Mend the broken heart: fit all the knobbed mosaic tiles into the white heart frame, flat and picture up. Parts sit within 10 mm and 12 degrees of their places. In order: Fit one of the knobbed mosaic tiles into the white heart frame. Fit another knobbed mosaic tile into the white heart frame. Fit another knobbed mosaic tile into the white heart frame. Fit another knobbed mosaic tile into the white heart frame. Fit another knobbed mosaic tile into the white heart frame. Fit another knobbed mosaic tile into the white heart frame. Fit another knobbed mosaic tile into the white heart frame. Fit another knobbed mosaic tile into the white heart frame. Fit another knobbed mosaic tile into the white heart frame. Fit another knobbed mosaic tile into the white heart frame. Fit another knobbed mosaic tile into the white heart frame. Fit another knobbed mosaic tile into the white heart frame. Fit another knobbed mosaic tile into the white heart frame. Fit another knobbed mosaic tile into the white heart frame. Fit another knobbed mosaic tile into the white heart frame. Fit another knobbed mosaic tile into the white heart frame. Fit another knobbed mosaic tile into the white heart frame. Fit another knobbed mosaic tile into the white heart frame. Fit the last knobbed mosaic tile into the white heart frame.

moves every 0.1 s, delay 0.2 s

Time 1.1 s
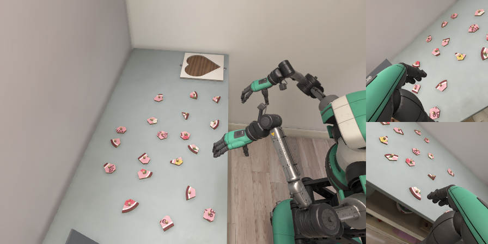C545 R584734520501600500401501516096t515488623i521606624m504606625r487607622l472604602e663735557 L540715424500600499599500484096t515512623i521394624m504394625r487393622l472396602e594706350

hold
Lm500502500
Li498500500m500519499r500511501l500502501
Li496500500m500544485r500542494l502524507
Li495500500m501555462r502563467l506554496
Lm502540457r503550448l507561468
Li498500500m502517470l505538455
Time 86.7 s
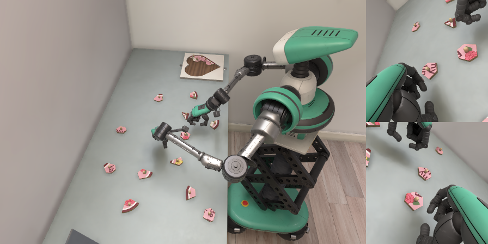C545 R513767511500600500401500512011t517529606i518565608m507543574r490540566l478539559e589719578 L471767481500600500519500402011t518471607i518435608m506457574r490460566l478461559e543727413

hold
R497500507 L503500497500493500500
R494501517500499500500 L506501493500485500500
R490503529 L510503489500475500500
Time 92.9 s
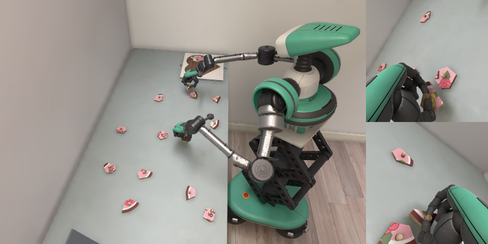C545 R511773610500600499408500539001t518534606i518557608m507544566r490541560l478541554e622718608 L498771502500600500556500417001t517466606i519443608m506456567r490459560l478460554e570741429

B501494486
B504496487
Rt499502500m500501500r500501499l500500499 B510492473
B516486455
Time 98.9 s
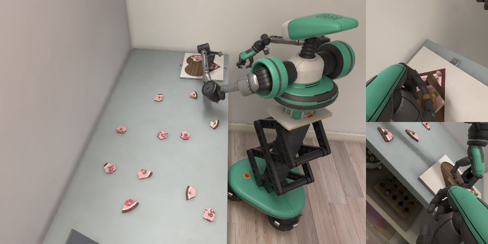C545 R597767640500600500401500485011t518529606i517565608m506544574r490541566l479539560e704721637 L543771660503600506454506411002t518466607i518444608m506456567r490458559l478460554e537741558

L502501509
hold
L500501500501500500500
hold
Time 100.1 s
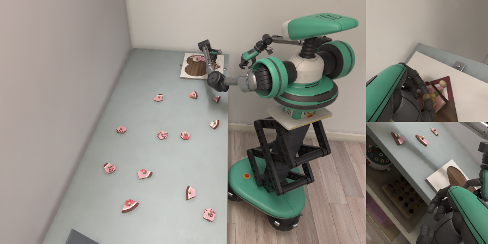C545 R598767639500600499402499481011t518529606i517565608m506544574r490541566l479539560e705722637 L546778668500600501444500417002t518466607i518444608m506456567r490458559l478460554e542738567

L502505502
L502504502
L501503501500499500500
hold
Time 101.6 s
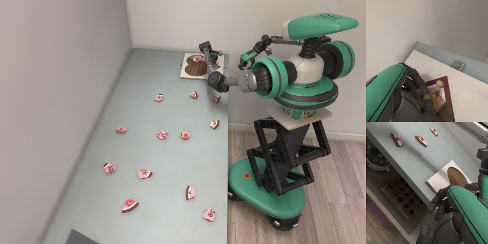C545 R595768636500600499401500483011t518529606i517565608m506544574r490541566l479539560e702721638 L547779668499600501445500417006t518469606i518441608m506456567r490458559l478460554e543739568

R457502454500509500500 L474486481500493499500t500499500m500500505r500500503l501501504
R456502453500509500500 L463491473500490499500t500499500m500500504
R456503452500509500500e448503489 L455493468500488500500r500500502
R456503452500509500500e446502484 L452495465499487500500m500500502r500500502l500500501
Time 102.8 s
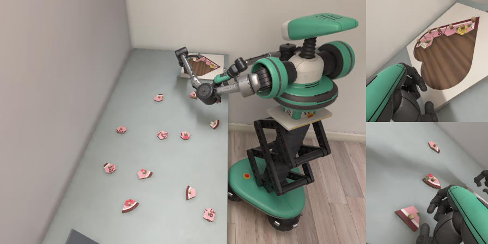C545 R547773585501600500401501516011t518529606i517565608m506544574r490541566l479539560e647726620 L496768632500600500488500401011t518471607i518435608m506457574r490459566l479461559e525734533

L483499487499495501500
L492499494
L498500498500500500500
L500499500
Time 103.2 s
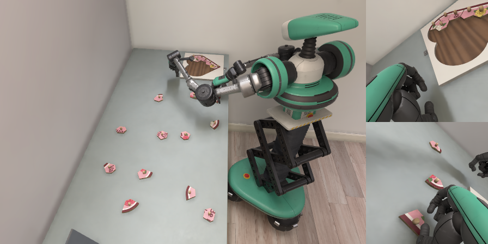C545 R546775584500600500401500517011t518529606i517565608m506544574r490541566l479539560e647727619 L486767625500600500498500400011t518471607i518435608m506457574r490459566l479461559e523731529

R500499500
R500499500
hold
R500503498
R500510494
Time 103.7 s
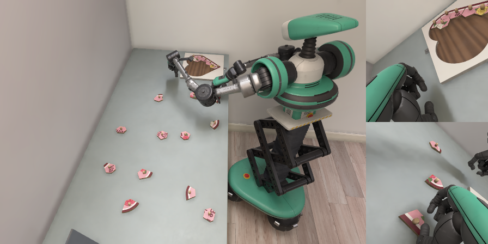C545 R546775584500600500401500516011t518529606i517565608m506544574r490541566l479539560e647727619 L485767625500600500498500400011t518471607i518435608m506457574r490459566l479461559e523731529

R499514493
R499514496
R500511499e502512495
R501508500e503514495
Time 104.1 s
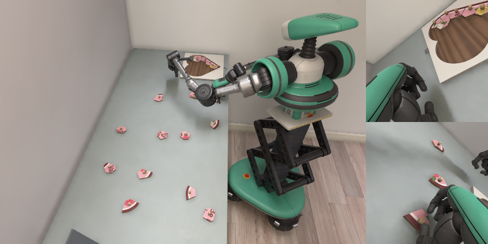C545 R546780582500600500401500516011t518529606i517565608m506544574r490541566l479539560e647729617 L485767625500600500498500400011t518471607i518435608m506457574r490459566l479461559e523731529

R501505500e502509497
Re500504499
hold
hold
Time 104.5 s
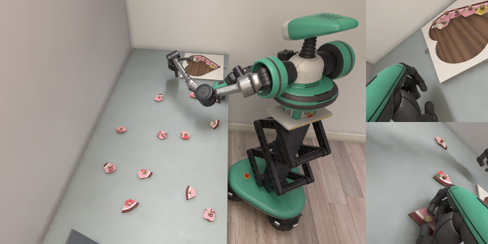C545 R546783582500600500401500516011t518529606i518565608m506544574r490541566l479539560e647733616 L485767625500600500498500400011t518471607i518435608m506457574r490459566l479461559e523731529

hold
R500499500499500500500t500505500i501495500 L498500491
L496500480
Ri500495500 L494501466
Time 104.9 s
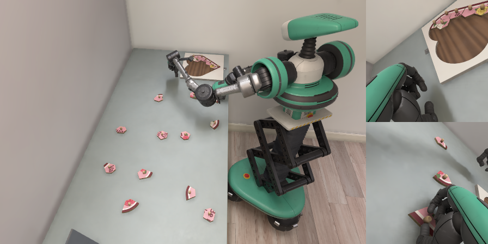C545 R546783582500600499401500516010t517529606i518564608m506544574r490541566l479539560e647733616 L485767623500600500498500400011t518471607i518435608m506457574r490459566l479461559e523731528

Rt500502500i500495500 L492501456
R500500499501500500500i500495500 L492500456e498477458
Rt500502500i501495500 L493500461e499472464
Rt500499499i500499499 L494500465e504485470
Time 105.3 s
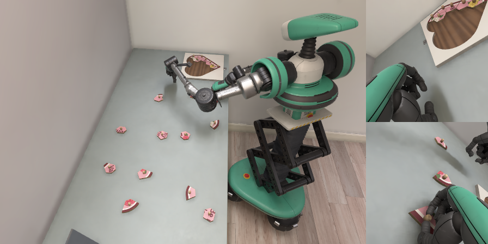C545 R546783582500600499401500516003t517534607i518558608m507544574r490541566l479539560e647733616 L481768606500600500498500400011t518471607i518435608m506457574r490459566l479461559e522725511

Rt500501498i500498498m500500497r500500498l500500498 L494501463e510509476
Rr500500497 L493503455e516524476
R500498500t501504499i501497499m500500497l501500497 L490502449499499500500
R500493500m500500497r500500497 L489502443499497500500
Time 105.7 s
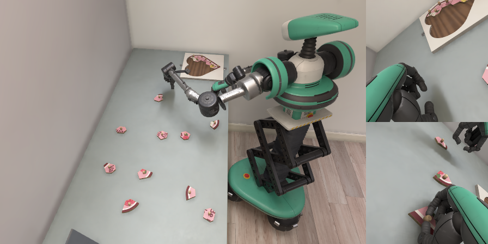C545 R546783582500600500401500516003t517533606i519557607m507544572r490541565l479539559e647733616 L479768592500600501498501400011t518471607i518435608m506457574r490459566l479461559e524723502

R501487500m500500497r500500497l501501498 L489502439499492499500
R501481502500501500500m500500497l500501498 L489503437499479499500
R500478508500502500500m500500497r499501498 L488503437499467499500
R499481520500504500500 L488503437499461499500
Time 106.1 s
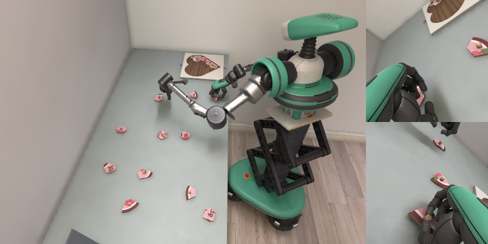C545 R546778582500600500401500517002t518534606i519557608m507544568r491541561l479540555e647731617 L473768564500600501514501401011t518471607i518435608m506457574r490459566l479461559e537737488

R499486532500506499500e504487510 L489503437499460499500e535513475
R498492545500509500500r500501499l500501499e506480514 L489503438499460499500
R497497554500511500500e508484513 L488503438499460499500
R497499558500511500500e508492509 L489504438499459499500
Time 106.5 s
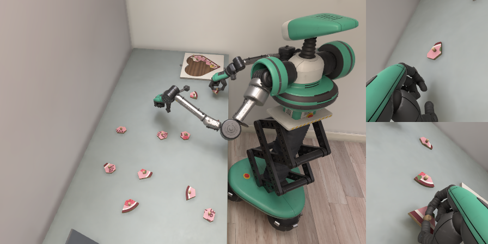C545 R546772593500600500403500524002t518534606i519557608m507544566r490541560l479540555e648728619 L469768540500600501561501420011t518471607i518435608m506457574r490459566l479461559e549742479

R497500558500511500500e506496506 L489504438499459499500
R498500558500512500500e503487507 L489503438499460500500
R498500558500512500500e500485505 L489504437499460499500
R497499558500511501500e497490501 L489504438500460499500
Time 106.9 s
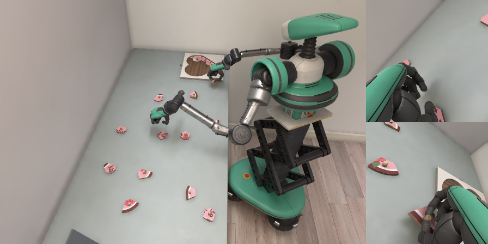C545 R545771618500600499408501540002t518534606i519557608m507544566r490542559l478541554e651723624 L463769514500600501595500469011t518471607i518435608m506457574r490459566l479461559e559745474

R497500555501511501500 L489504438500460499500
R498501550501510500500 L489504438499459499500
R498501543500509500500 L488504438499459500500
R498502532500507500500 L488504439499460500500
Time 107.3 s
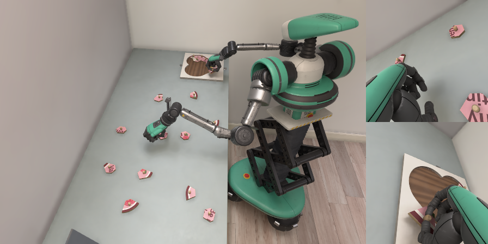C545 R544771643500600499417500555002t518534606i519557608m507544566r490542559l478541554e650718624 L458769486500600501596500527011t518471607i518435608m506457574r490459566l479461559e562746473

R499503522501505500500 L489504440499461499500
R499503512 L491505446499464499500
R499502506501501501500 L492506454499469500500
L495509465499476500500
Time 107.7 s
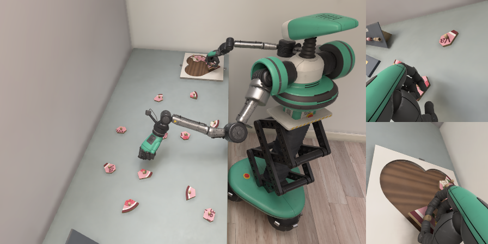C545 R543772656500600499422500563002t518534606i519557608m507544566r490542559l478541554e645718621 L453770460500600501566499575011t518471607i518435608m506457574r490459566l479461559e554743476

L497511476499483500500
L498511486499490499500
L499508493499495499500
L500505498500498500500
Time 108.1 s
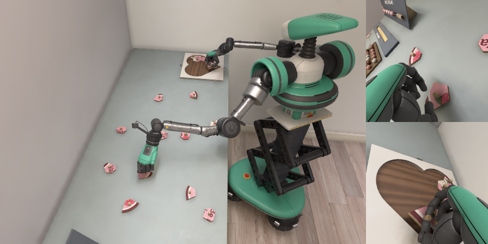C545 R543773657499600500422499563002t518534606i519557608m507544566r490542559l478541554e645718620 L450774446500600500538500592011t518471607i518435608m506457574r490459566l479461559e544737480

hold
R501500500
hold
R500501500 L500501500
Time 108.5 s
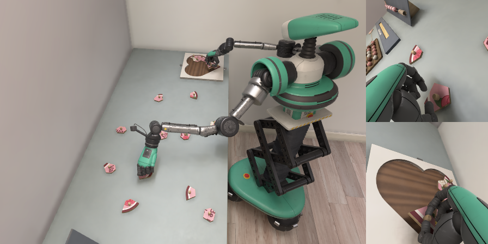C545 R543773657499600500422499563002t518534606i519557608m507544566r490542559l478541554e645718620 L450775445500600500536500593011t518471607i518435608m506457574r490459566l479461559e544737480

R500507500502500500500 L496505499
R501512500503500501500 L494508499
R501512500 L496511500
R500509500501500500500 L499512500
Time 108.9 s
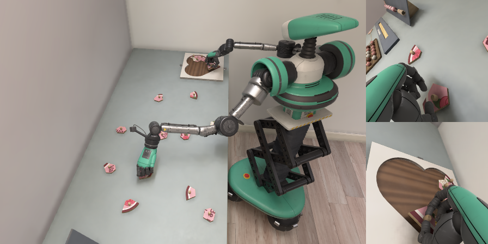C545 R543776657499600502422497563002t518534606i519557608m507544566r490542559l478541554e645719620 L449777445500600500536500593011t518471607i518435608m506457574r490459566l479461559e542736481

R500507500 L500509500
R501505500 L500506500
R502505500
R502505500
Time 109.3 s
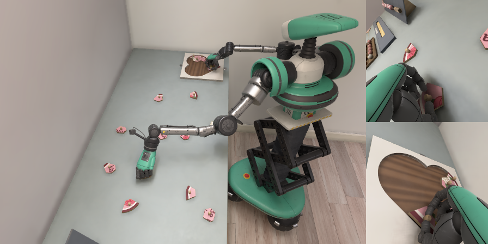C545 R543779657499600503422497563002t518534606i519557608m507544566r490542559l478541554e645721620 L448781445500600500536500593011t518471607i518435608m506457574r490459566l479461559e542737482

R502504500
R501502500
R501501500
hold
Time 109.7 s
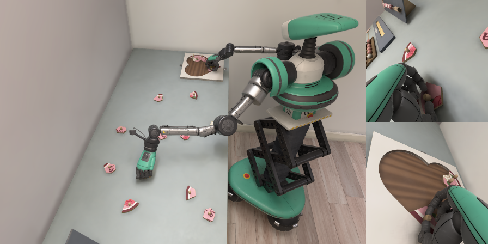C545 R544781657499600503422497563002t518534606i519557608m507544566r490542559l478541554e645722620 L448781445500600500536500593011t518471607i518435608m506457574r490459566l479461559e542737482

hold
Rt500501500 Lt500497500i501504500
R500501500499500501500i500499500 L500500500499500499500t500495500i501506500
Rt500499500i500501500
R501500500500500499500t500498500i500502500 L500499500500500501500i500506500
R501496500501500499500t500497500i500502500 Lt500498500i500506500
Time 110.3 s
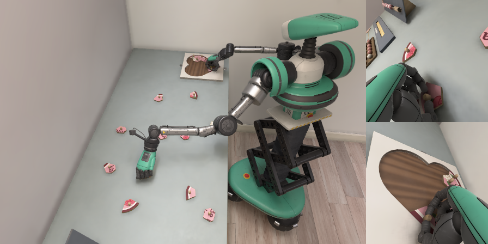C545 R544781657498600502422497563002t518534606i519557608m507544566r490542559l478541554e646722620 L448781445501600499536500593005t518468607i518439608m506456574r490459566l479461559e542737482

R500490500t500497500i500503500 Li501506500
R500484500t500495500i499506500m500500502r500499501l500499501 Lt500500499i500502498m500500499
R500480500t500498500m500500505r500498503e502489506 L501499500t500499498i500502497m500500497r500500497l500500498
R500482500m500500506r500498503l500500502e502489506 L501495500l501500497
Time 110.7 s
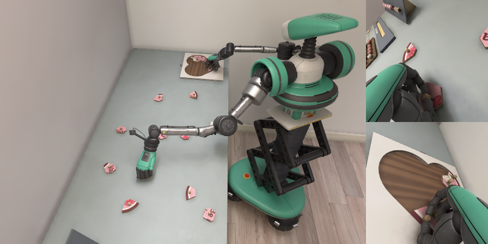C545 R544778657499600503422497563007t518531606i519560608m507544566r490542559l478541554e646721621 L448781445500600500536500593002t518467607i519444609m506456574r490459566l479461559e542737482

R501486500m500500505r500498503l500500502e501493503 L500490500t501496499i501504499m500500497r500500497
R500492500r500500502e501496501 L500483503500501500500t500496499m500500497r500500497l501499498
Rm500500502r500500502l500500502 L502478507500504500500m500500497l500500498e504497493
Rr500500502 L505482519500510500500m500500497r500499497l500500498e512505491
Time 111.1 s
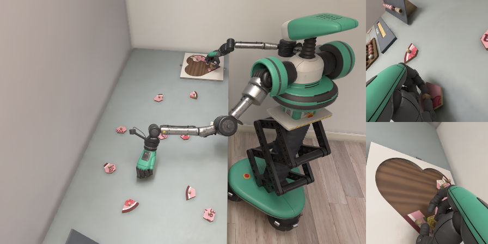C545 R544771657499600503422497563011t518529606i518565608m507544573r490539563l478540556e647717622 L448778445500600500537500593002t518467606i519444608m506456571r490459563l479461557e542737481

Rr500500502 L507486533500517500500
Rr500501502l501499502 L510492546500525500500
L512496556501531500500m500500499l500499499
L514498561501533500500e524515494
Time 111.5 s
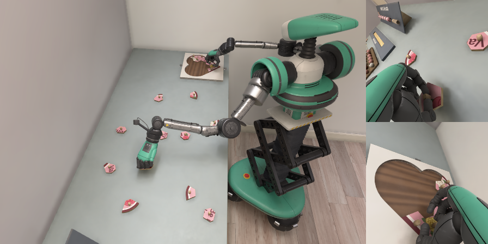C545 R544771657499600503422497563011t518529606i518565608m507544574r490540565l478541558e647717622 L451771456500600499554501584001t517466606i519444609m506456567r491459559l479461554e550741478

L514499562501533500500e520510494
L513500563501534499500
L513500562500534499500
R500499500 L513500562501534500500
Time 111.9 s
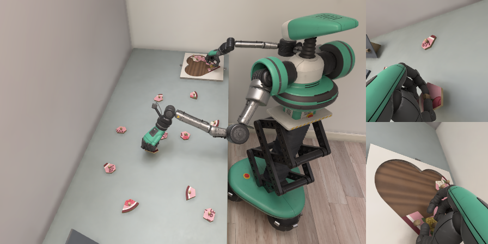C545 R544772657499600503422497563011t518529606i518565608m507544574r490540566l479540559e647717622 L457771482500600499587501549001t517466606i519444609m506456567r491459559l479460554e559747476

L513500563501534500500
L513500563501533500500e498498500
L513499563501533500500
L513499562501534500500
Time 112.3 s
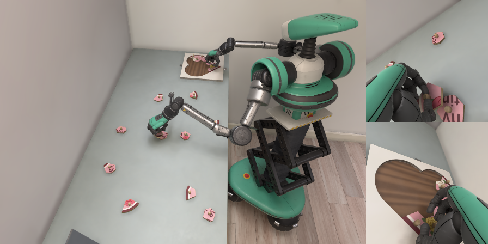C545 R544771657499600503422497563011t518529606i518565608m507544574r490540566l479540559e647717622 L462771506500600499600500507001t517466606i519444609m506456567r491459559l479460554e561748476

L513499562501534500500
L513499563501534500500
L513499563501533500500
L513499562501533500500
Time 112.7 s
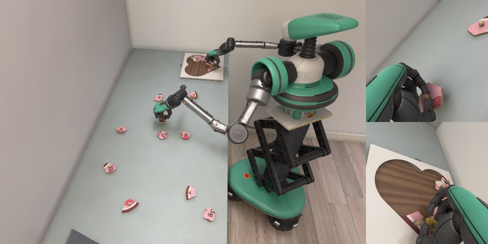C545 R544771657499600503422497563011t518529606i518565608m507544574r490540566l479540559e647717622 L468771536500600499588500452001t517466606i519444609m506456567r491459559l479460554e554745478

L512499563501533500500
L512499563501534500500t501497499r499500500
L513499563501534500500e465479525
L513499563501533500500e463473530
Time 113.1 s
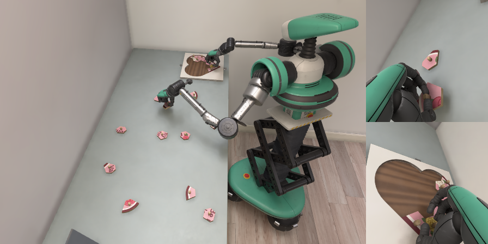C545 R544771657499600503422497563011t518529606i518565608m507544574r490540566l479540559e647717622 L474771560500600499559499419001t517466606i519444609m506456567r491459559l479460554e545742483

L513499561501532500500
L509498549502526500500
L506498536502519500500
L505498530501516500500
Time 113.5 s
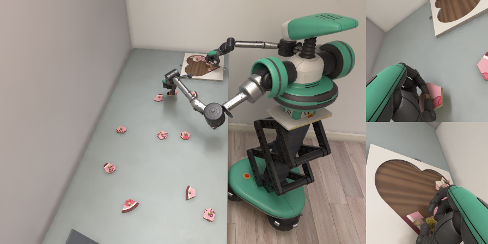C545 R544771657499600503422497563011t518529606i518565608m507544574r490540566l479540559e647717622 L480771587501600499513498401001t518466607i519444609m506456567r490459559l479460554e529730496

L504498529501516501500e493508535
L504499534501518501500e499522547
L508501540501521500500
L508501537501519500500
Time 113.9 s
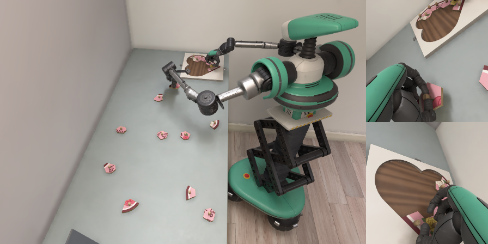C545 R544771657499600503422497563011t518529606i518565608m507544574r490540566l479540559e647717622 L483771603500600499482499402001t518466607i519444609m506456567r490459559l479460554e523730516

L506501528500514500500
L504501516500509501500
L502501508501505501500
hold
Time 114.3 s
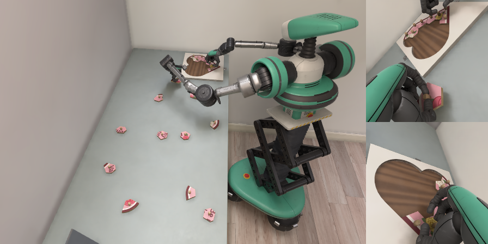C545 R544772657499600503422497563011t518529606i518565608m507544574r490540566l479540559e647717622 L486772618501600499457500410001t518466607i519444609m506456567r490459559l479460554e524732534

L500499501
hold
hold
hold
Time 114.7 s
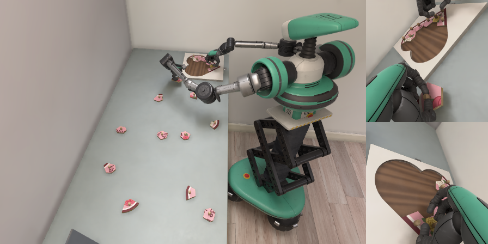C545 R544771657499600503422497563011t518529606i518565608m507544574r490540566l479540559e647717622 L486772619500600500455500411001t518466607i519444609m506456567r490459559l479460554e524732535

B502500492
B506499477
L501500501 B510498459
L501501503499500500500 B513498447
B514498441
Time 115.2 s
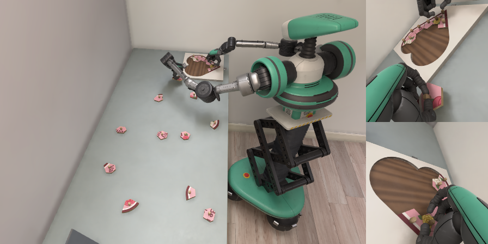C545 R549771662499600504425497567011t518529606i518565608m507544574r490540566l479540559e652717624 L490772627500600501451501413001t518466607i519444609m506456567r490459559l479460554e524732545

B514498443
B511498453
L500498498 B507498468
B503499486
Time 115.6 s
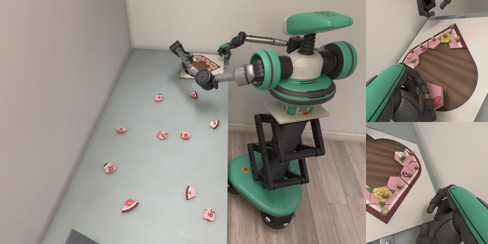C545 R571772684499600503438497578011t518529606i518565608m507544574r490540566l479540559e666717628 L507772660500600500437500423001t518466607i519444609m506456567r490459559l479460554e526732572

hold
hold
hold
hold
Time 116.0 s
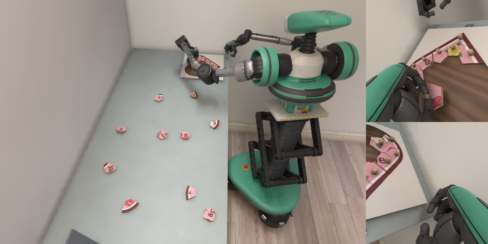C545 R578771688499600503441497581011t518529606i518565608m507544574r490540566l479540559e668717628 L512772666500600499434499425001t518466607i519444609m506456567r490459559l479460554e527732575

hold
hold
hold
L498507498502499499500
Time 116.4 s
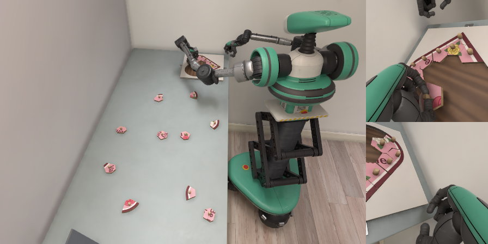C545 R577772688499600503441497581011t518529606i518565608m507544574r490540566l479540559e668717628 L512772666500600500434500425001t518466607i519444609m506456567r490459559l479460554e527732575

L497513497504498498500
L497513498
L499508499
L501504500
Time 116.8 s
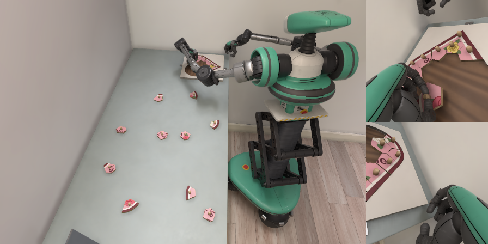C545 R577771688499600503441497581011t518529606i518565608m507544574r490540566l479540559e668717628 L511776665502600503435503424001t518466607i519444609m506456567r490459559l479460554e527734573

L501501500
L500500500
hold
hold
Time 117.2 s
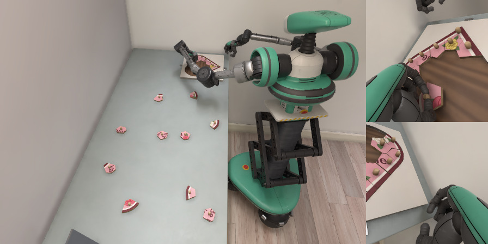C545 R577771688499600503441497581011t518529606i518565608m507544574r490540566l479540559e668717628 L511778665502600503435504424001t518466607i519444609m506456567r490459559l479460554e527734573

L500500500501499500500
L501501500
L501503500
L500504500
L499505500
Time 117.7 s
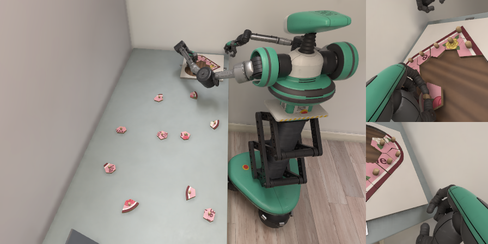C545 R577771688500600503441497581011t518529606i518565608m507544574r490540566l479540559e668717628 L511778665502600504436504423001t518466607i519444609m506456567r490459559l479460554e528735572

L499505500
L499504500
L499503500
hold
